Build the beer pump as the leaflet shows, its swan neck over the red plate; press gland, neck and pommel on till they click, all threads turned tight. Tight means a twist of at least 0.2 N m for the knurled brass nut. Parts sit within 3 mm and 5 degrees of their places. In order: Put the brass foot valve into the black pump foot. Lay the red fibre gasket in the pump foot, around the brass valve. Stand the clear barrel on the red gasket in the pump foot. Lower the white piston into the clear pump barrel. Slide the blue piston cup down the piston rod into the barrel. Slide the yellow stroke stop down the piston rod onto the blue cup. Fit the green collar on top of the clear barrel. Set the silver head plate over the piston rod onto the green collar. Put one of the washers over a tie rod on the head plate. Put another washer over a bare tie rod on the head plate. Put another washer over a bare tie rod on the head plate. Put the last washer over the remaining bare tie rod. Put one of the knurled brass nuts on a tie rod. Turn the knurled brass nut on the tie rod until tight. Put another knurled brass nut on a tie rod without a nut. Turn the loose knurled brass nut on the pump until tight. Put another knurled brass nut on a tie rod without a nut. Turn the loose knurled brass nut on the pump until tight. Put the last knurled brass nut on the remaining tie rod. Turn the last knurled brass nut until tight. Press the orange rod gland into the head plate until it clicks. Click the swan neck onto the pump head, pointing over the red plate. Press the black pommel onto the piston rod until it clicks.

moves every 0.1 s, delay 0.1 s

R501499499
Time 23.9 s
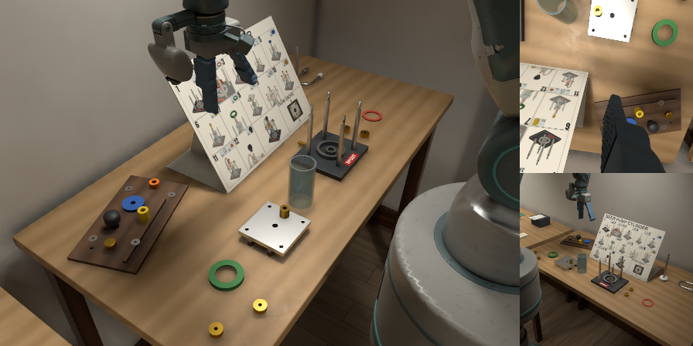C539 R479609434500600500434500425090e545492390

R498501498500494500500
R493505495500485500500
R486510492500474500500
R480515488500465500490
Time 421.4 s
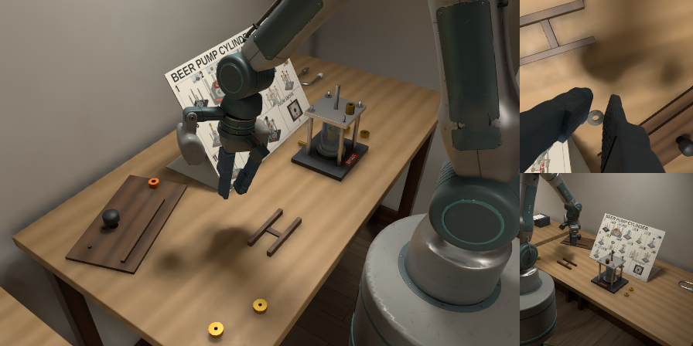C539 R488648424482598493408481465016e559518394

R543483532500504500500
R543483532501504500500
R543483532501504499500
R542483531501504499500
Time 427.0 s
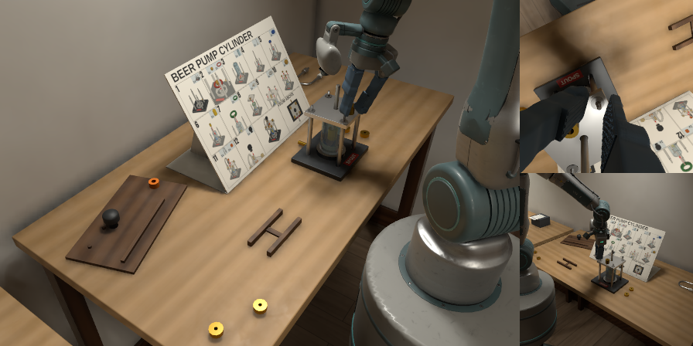C539 R551629468481598496407481469020e582515392

R543500512505465497503
R542512515505461496500
R538522517505460496503
R531528519504459496500
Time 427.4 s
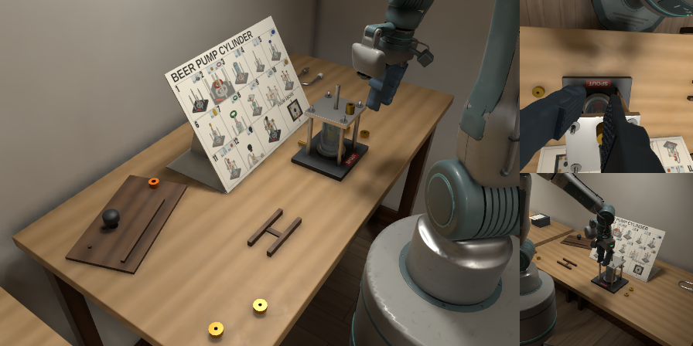C539 R568633474487599495436488424026e583516399

R525529522503459496500
R517529524503459496500
R510529526503459496505
R503528528502459496500
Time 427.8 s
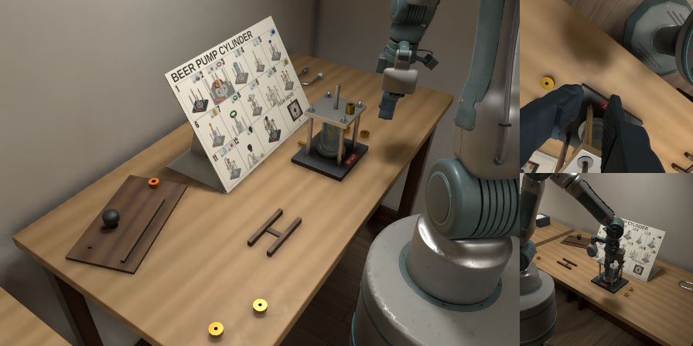C539 R576645485496600494489493401031e583520416

R496528531500459496500
R489528534500459497500
R483528535499459498500
R478526534499461498500
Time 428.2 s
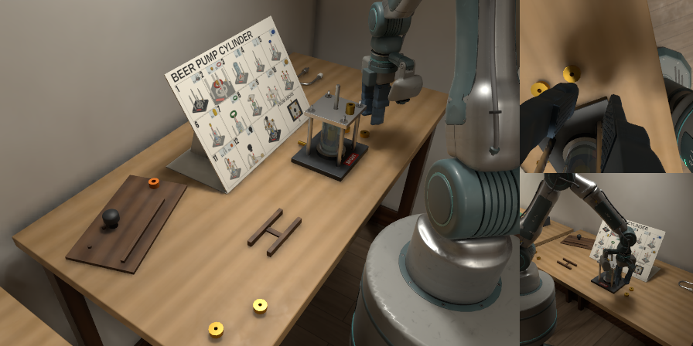C539 R572657499504600492547491412031e578529434

R475524533498465498500
R478518526499473498500
R483513518499482499500
R491506509500491500500
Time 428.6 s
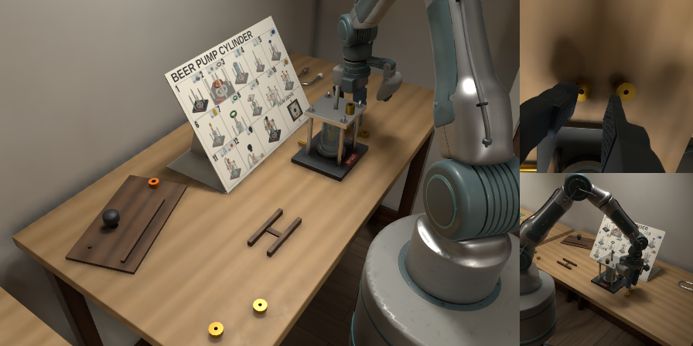C539 R563666510510599492577487438031e571539445

hold
R500498499
hold
hold
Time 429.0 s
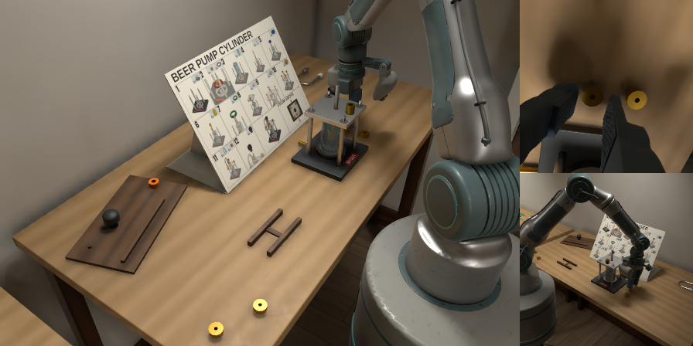C539 R562666511510599492579487440031e571540446

hold
R500500499500505500500
R499503499500511500500
R499507499500514500500
R499509498500513500500
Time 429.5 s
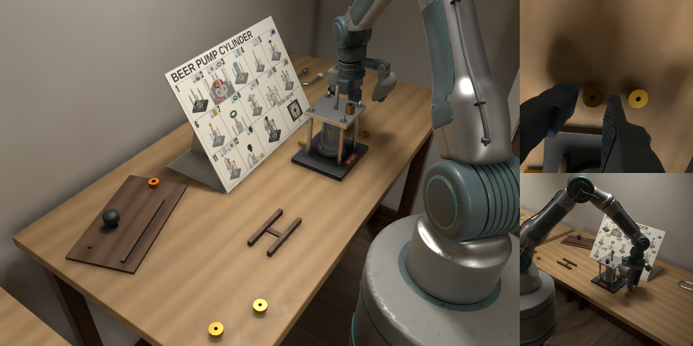C539 R562667511509599491573487432031e571541448

R500511498
R500511498
R500508499
R500502499501500500500
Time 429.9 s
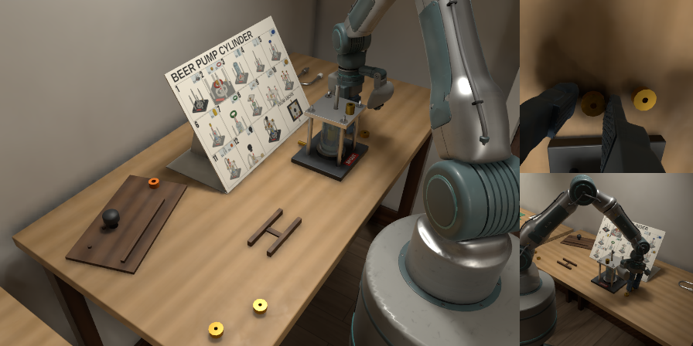C539 R562673511509599490566487426031e570543450

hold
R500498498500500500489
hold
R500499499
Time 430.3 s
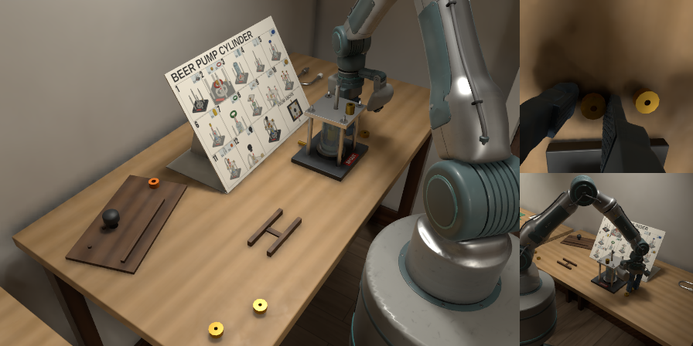C539 R562673511509599491566487426031e570543450

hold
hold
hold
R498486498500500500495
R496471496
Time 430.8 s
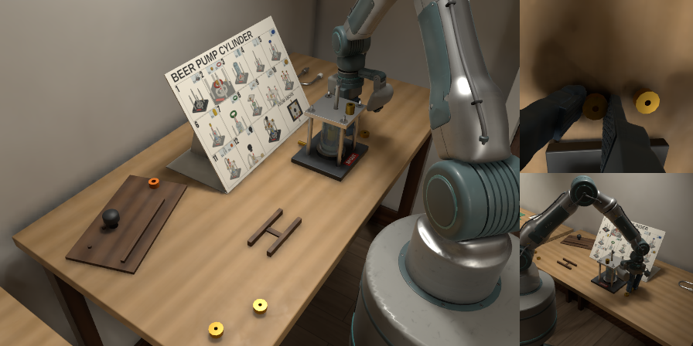C539 R562673511509599490566487426023e570543449

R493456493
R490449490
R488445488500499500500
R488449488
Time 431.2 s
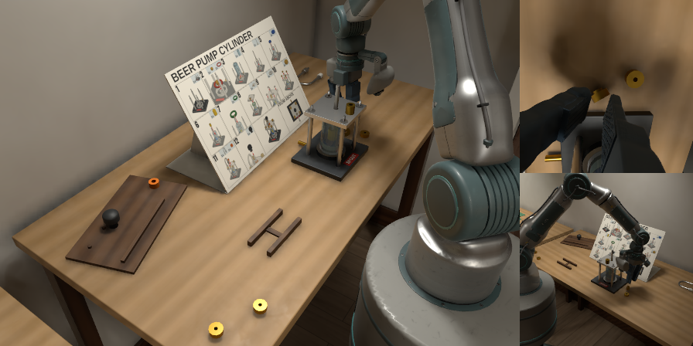C539 R558654508509599491566487426018e571533438

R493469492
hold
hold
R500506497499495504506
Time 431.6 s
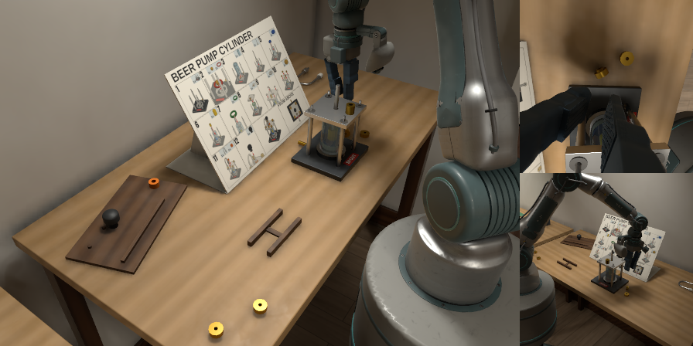C539 R556644506509599491567487427018e571530434

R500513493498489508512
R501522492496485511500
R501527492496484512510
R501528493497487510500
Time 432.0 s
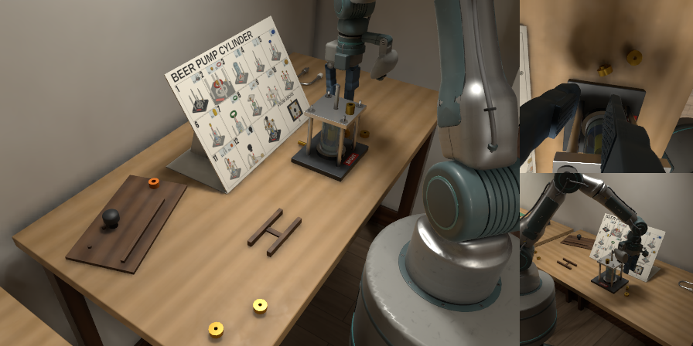C539 R556651504499599487579493439031e573533437

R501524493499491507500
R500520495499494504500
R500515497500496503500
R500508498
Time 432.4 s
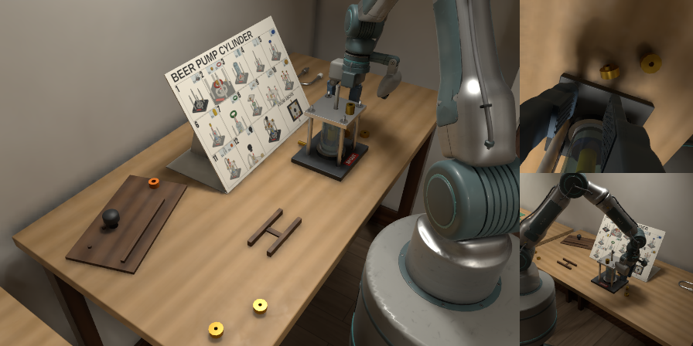C539 R556661502492598484587499450031e574536442

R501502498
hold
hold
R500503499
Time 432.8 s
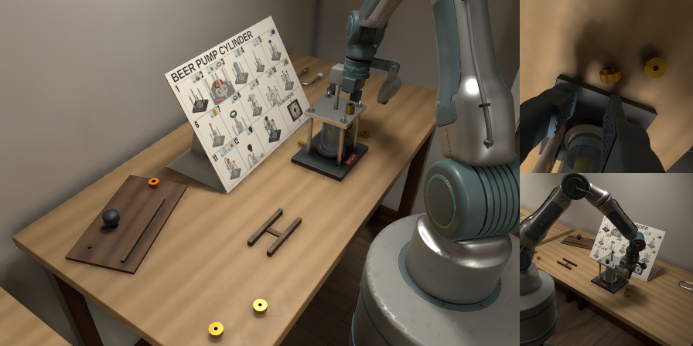C539 R556663502491598484587500451031e574536442

R500507499499500500500
R500508499
R500507500
R500504500
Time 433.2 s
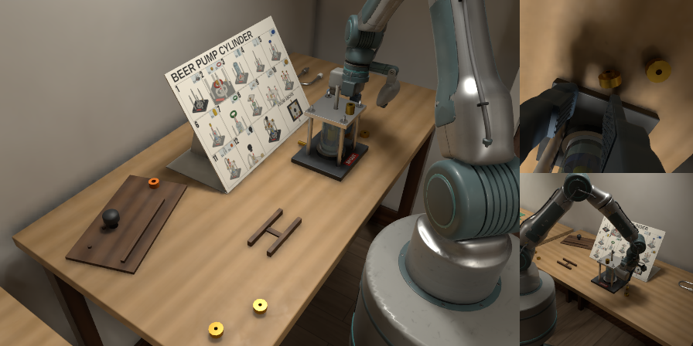C539 R556666502491598483587500451031e574538445

R500502500
R500499502
R501498504
R501498505
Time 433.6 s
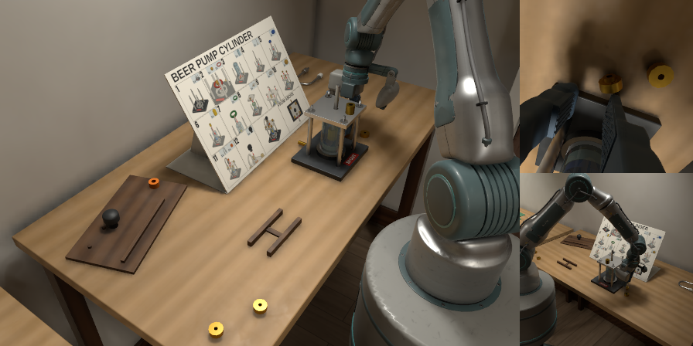C539 R556667504491598483587500451031e574539446

R500498504
R500498503
R500497503
R500497503
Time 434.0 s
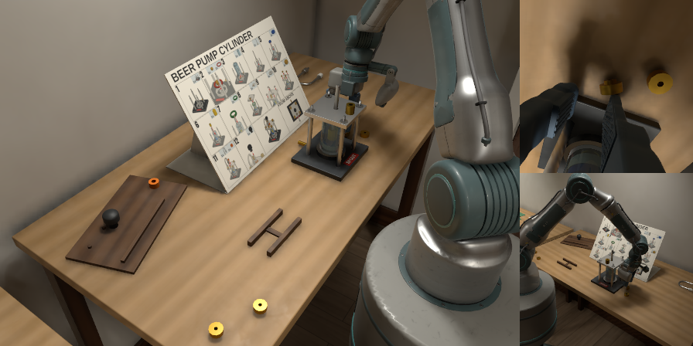C539 R557667506491598483587500451031e574540447

R500498502
R501497500
R501495499
R500492499
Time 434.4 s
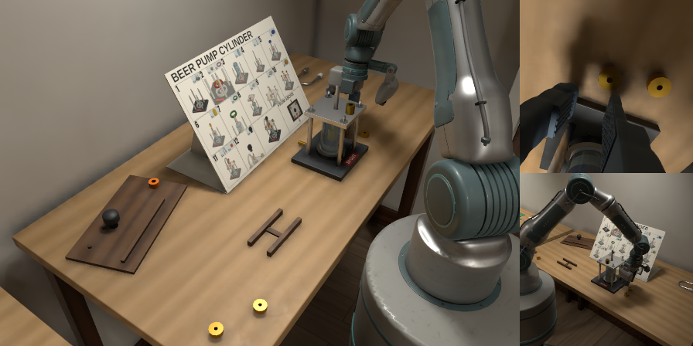C539 R557666507491598483587500451031e574540447

R500491499
hold
R500497499
hold
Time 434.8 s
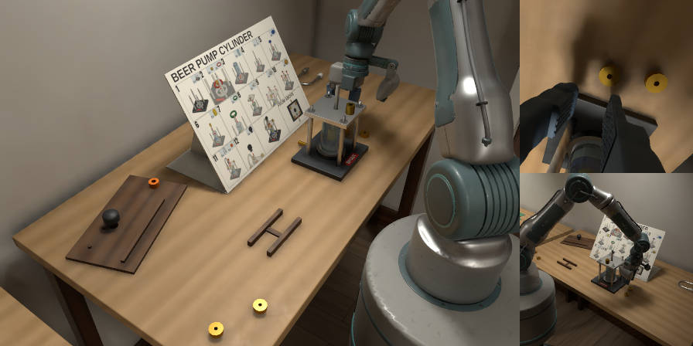C539 R557664507491598483587500451031e574539446

hold
R506501503504498494500
R512504508507495488500
R513505509508494486500
R511504508507494487500
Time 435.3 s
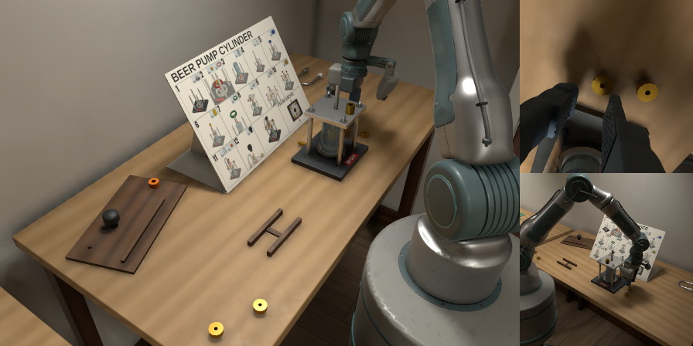C539 R560666510504599490589492455031e572539445

R507502505504496492500
hold
R501498500501500499500
R500498499
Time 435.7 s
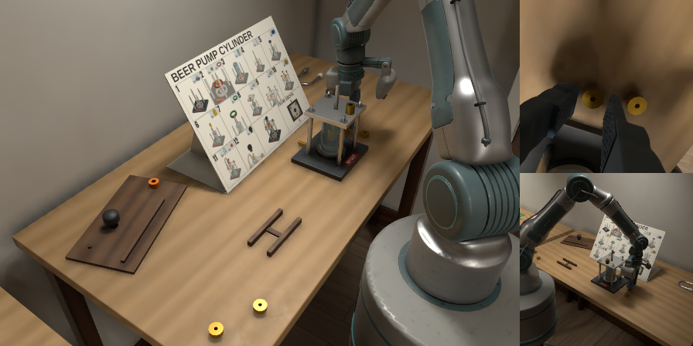C539 R562667511512599494590487458031e570539446

hold
R500500498
R500505498
R500511498
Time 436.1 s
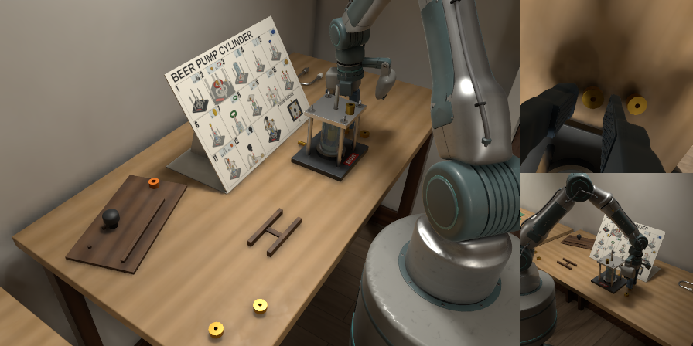C539 R562667511512599495590487458031e570540446

R500513498
R500512499
R500507499
hold
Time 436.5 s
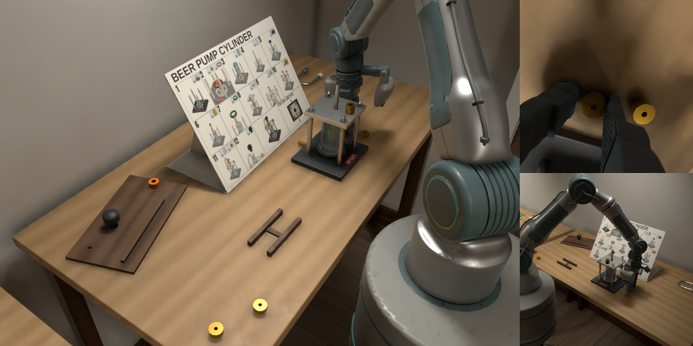C539 R562673511512599494590487458031e569542448

hold
R500498498500501501489
hold
R501498499500500500500
hold
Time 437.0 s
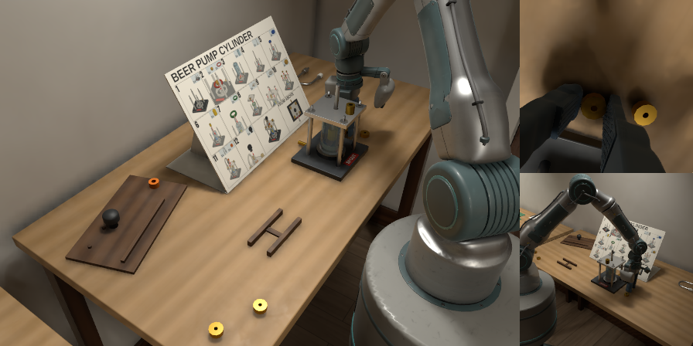C539 R562673511511599494589487457025e570542448

hold
R500499499500500500493
R500499499500500500504
hold
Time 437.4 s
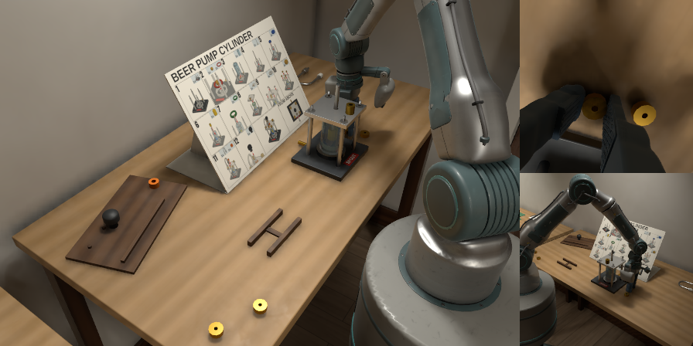C539 R562673511512599494590487457024e569542448

hold
hold
hold
R498486497
R497472496
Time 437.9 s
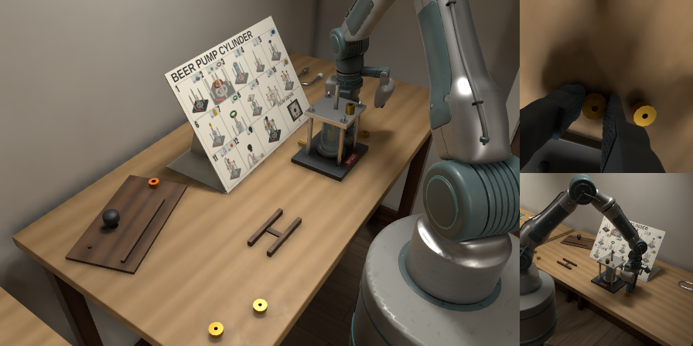C539 R562673511512599494589487457024e570541448

R494457494
R493449492500499500500
R492444491
R491443490
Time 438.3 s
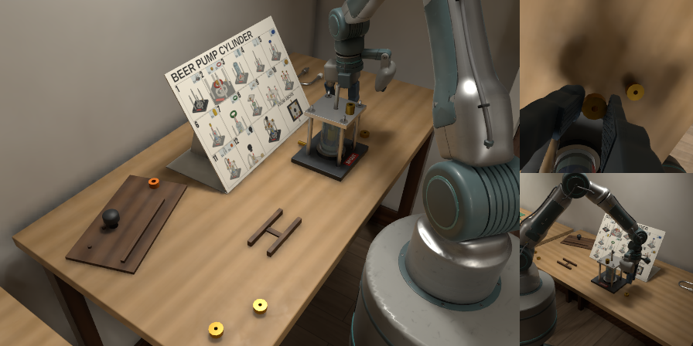C539 R560654509512599495590487458024e571532436

R489444490
R487447488500499500500
R481459482
R475473476499498500500
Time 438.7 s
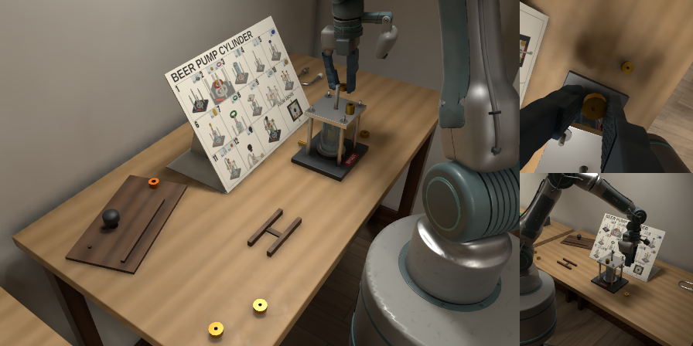C539 R555632504512599495590487459024e571525424

R475489476
R480499480
R489503488
R496500495500499501500
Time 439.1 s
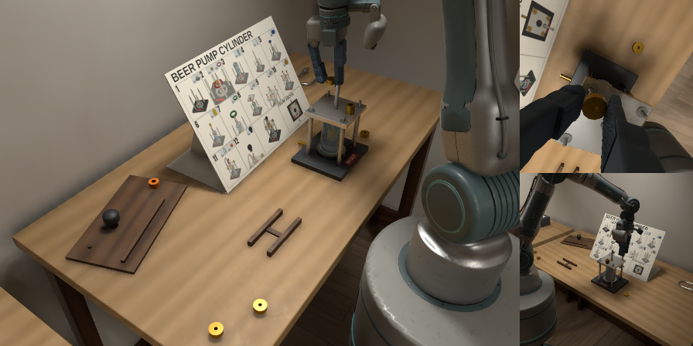C539 R545629496512599495591487460024e569523419

hold
hold
R500500499
R500501500
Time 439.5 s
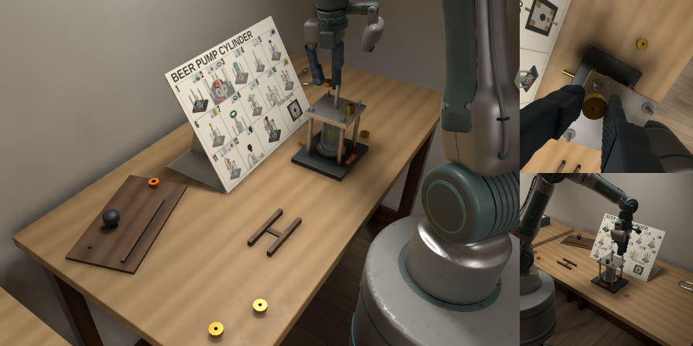C539 R545629495511599495591487461024e569523419

R501502501
R502502501
R502502501500500499500
R501502501
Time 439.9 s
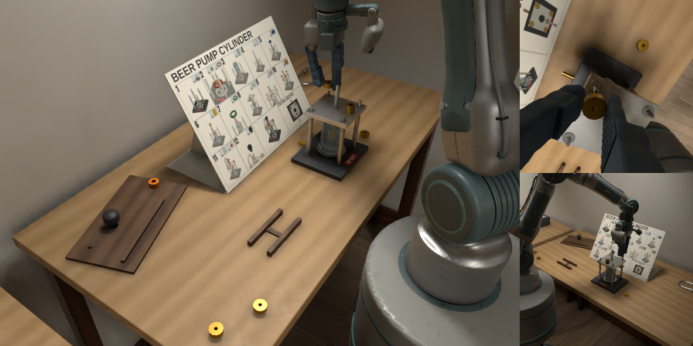C539 R545630496512599494591487461024e569524421

R501503502499500500500
R502503502
R502503501
R501503500
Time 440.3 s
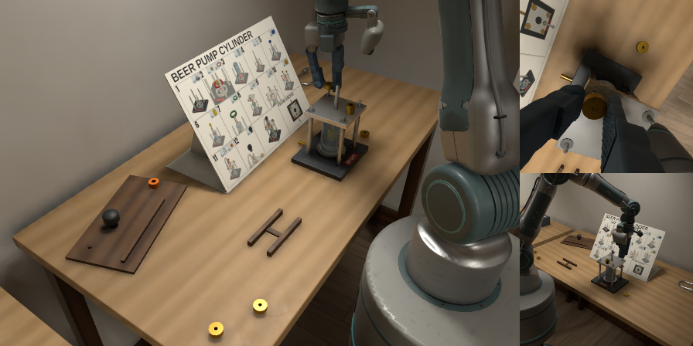C539 R546632498512599493591486461024e568525423

R500504499
R500504499
R500504498
R500504498
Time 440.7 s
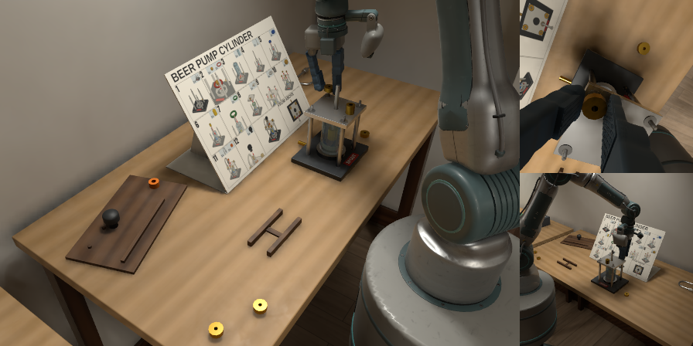C539 R546634498512599493591486461024e568525424

R500504499
R500502499
R500499499
hold
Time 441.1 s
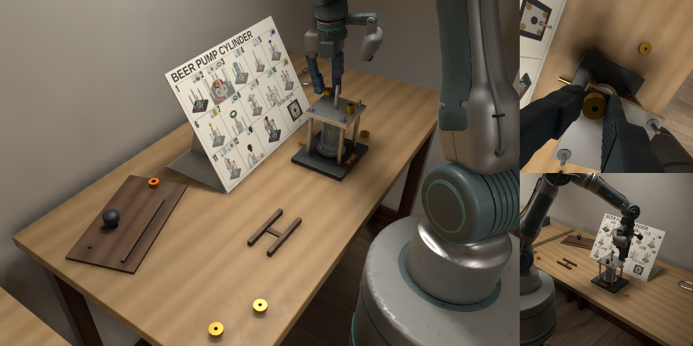C539 R546635498512599493591486461024e568526424

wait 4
R500499499500500500510
R500499499500500500507
hold
hold
hold
R500495499
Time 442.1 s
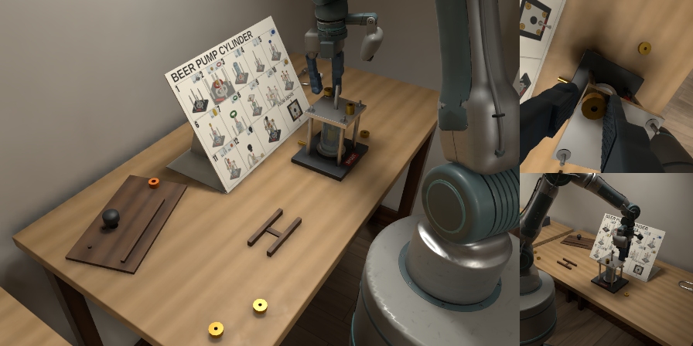C539 R546636498512599493591486461031e568526424

R500489498
R500485498
R501486498
R498491497497500501500
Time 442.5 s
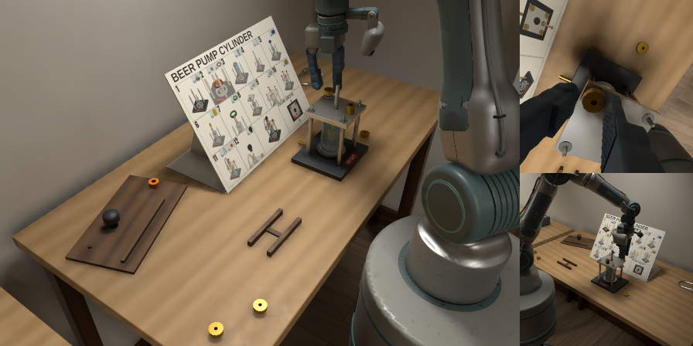C539 R546631497512599493591486461031e569525422

R495496495493500504500
R493499493490500505500
R493498493491500505500
R495501494494500503500
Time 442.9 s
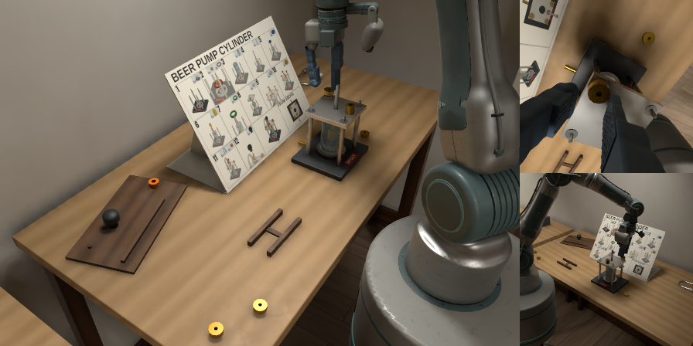C539 R544630496506598482592487463031e568527426

R498505496
R500507498
hold
hold
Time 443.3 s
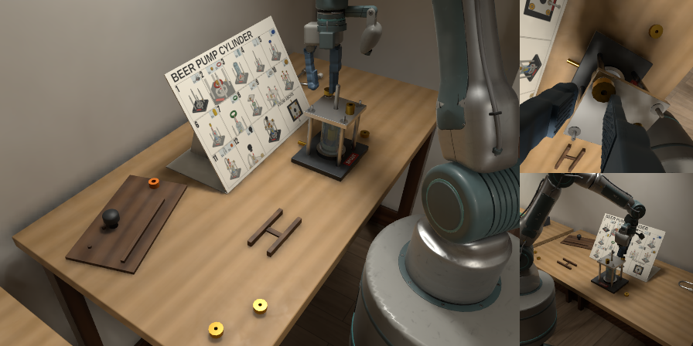C539 R543632495505598480592487463031e568527428

R497503496
R494504493
R489504494
R488505498
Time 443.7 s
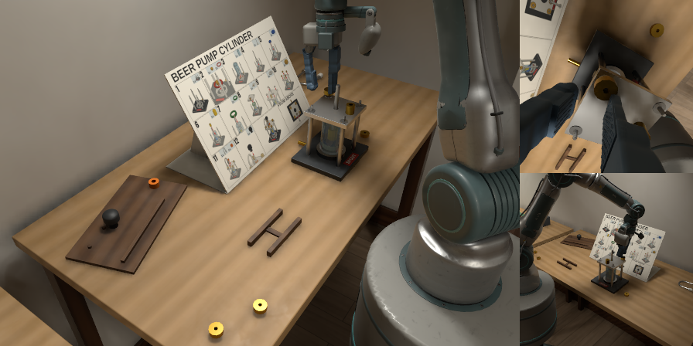C539 R541632494506598480592487463031e567527427

R491505505
R495505508
R500504510
R505504508
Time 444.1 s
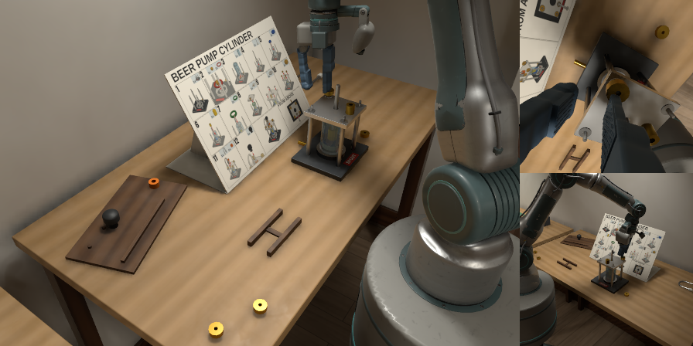C539 R540632497506598480592487463031e566529430

R509504504
R512505499
R511505492
R507504487
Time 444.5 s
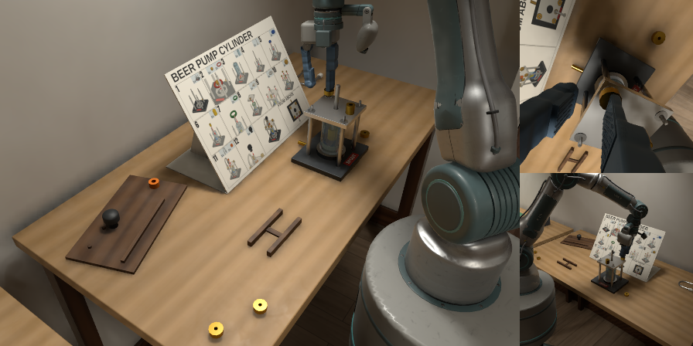C539 R543632498505598481592488463031e568528429

R500504485
R494505487
R489505492
R488505497
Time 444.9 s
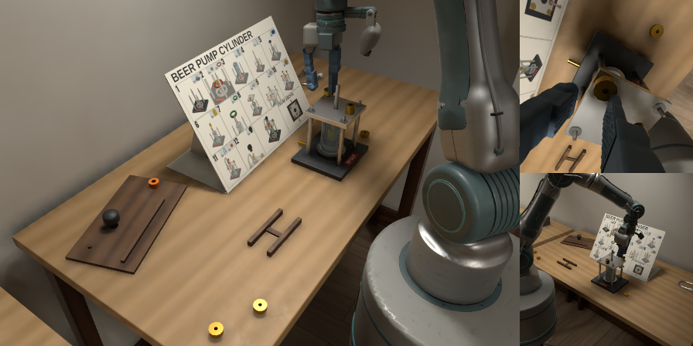C539 R542632494506598481592487463031e567527427

R490505504
R494505508
R499504509
R504504508
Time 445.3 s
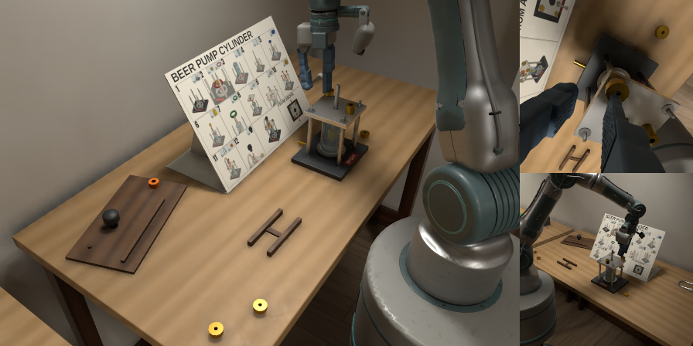C539 R540632497506598480592486463031e566529430

R509504504
R512504501
R511505493
R507504488
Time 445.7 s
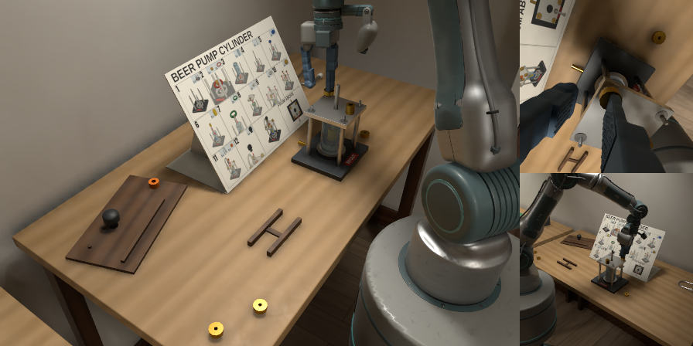C539 R542632498505598480592488463031e567528429

R501504486
R495505487
R490505491
R488505496
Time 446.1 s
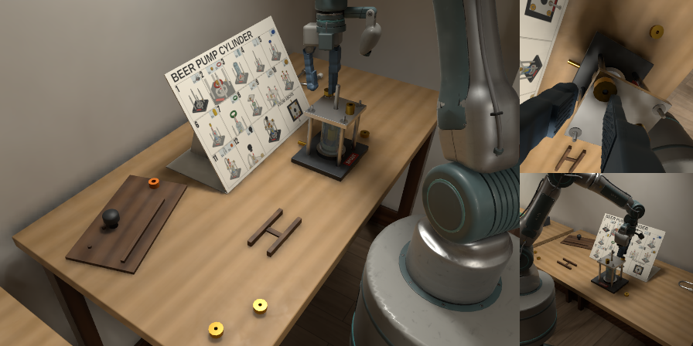C539 R542632494506598481592487463031e567527427

R490505502
R493505507
R499505509
R504505509
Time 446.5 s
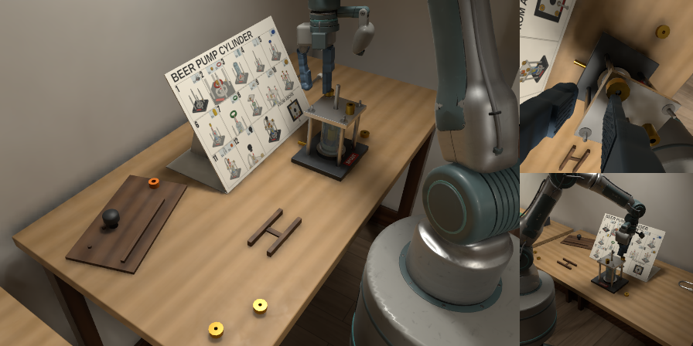C539 R539632497506598480592487463031e566529430

R509504504
R512505500
R512505494
R509505489
